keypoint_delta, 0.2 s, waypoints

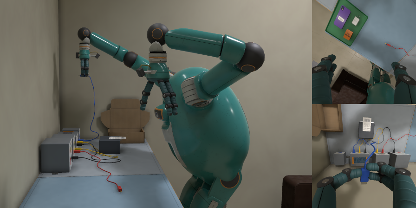R -388 60 1947, 2 99 -10, 21 -11 -97, 8, tips 0 -12 128, 12 12 129, -12 15 131. L 5 133 1144, 0 100 0, -63 0 77, 126, tips 0 75 145, 12 -74 147, -12 -74 147. Base. Camera 1224, 0 10 99, 100 -1 0

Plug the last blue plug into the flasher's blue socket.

R499506531502499492498501508t500520484i500482488m500478487 L500500500 B500500500
